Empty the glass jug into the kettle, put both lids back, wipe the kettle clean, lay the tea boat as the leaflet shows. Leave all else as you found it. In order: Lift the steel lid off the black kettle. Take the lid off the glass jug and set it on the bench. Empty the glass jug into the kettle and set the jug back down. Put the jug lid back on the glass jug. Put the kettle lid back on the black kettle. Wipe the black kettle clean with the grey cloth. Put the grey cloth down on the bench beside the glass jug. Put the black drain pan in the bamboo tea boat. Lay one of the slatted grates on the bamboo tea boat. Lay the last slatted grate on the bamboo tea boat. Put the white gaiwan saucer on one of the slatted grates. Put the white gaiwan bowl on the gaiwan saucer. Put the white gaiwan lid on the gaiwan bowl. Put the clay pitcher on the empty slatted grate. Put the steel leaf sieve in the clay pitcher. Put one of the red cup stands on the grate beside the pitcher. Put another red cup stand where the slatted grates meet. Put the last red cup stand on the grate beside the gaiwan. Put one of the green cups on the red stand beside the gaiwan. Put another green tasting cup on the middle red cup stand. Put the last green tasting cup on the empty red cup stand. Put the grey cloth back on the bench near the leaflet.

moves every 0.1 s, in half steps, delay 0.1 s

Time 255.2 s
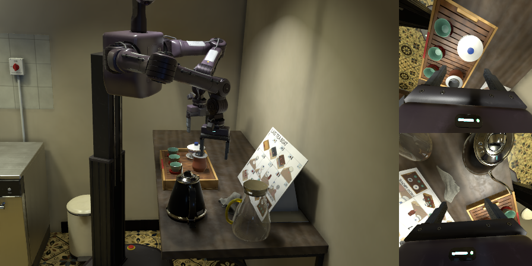C518 R521645619501600500402501521091e468550574 L503645703500600500588500547090e520550769

hold
hold
hold
hold
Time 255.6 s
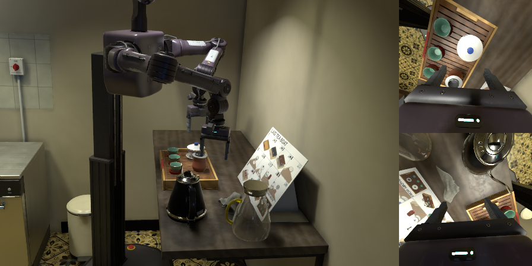C518 R521646619500600500402500521091e469550574 L503646703500600500588500547090e521549768

R498498501
hold
R498498501
R498498501
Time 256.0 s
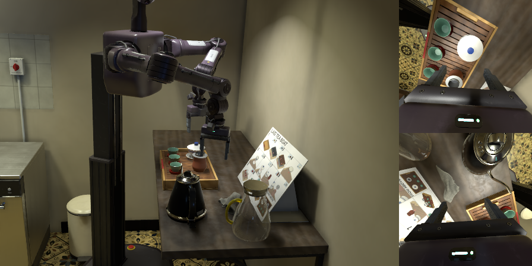C518 R521645619500600500402500521091e469550574 L503645703500600500588500547090e521549768

hold
hold
hold
hold
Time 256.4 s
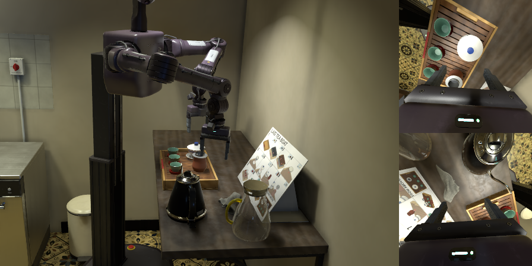C518 R521645619500600500402500521091e469550574 L503645703500600500588500547090e521549768

hold
hold
hold
hold
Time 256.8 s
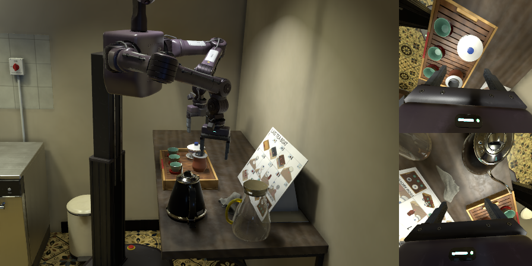C518 R521645619500600500402500521091e469550574 L503645703500600500588500547090e521549768

hold
hold
hold
hold
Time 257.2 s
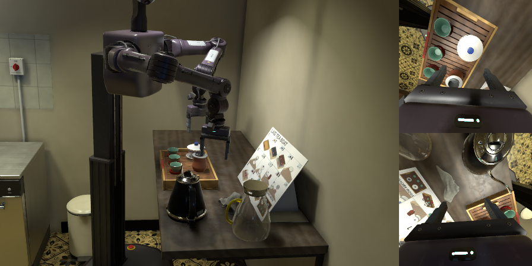C518 R521645619500600500402500521091e469550574 L503645703500600500588500547090e521549768

hold
hold
hold
hold
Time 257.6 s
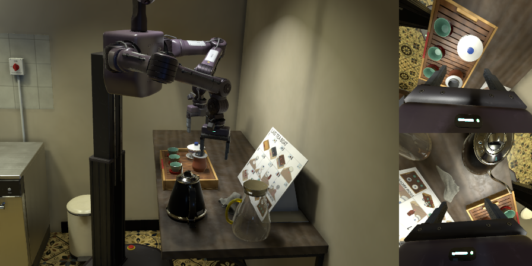C518 R521645619500600500402500521091e469550574 L503645703500600500588500547090e521549768

done
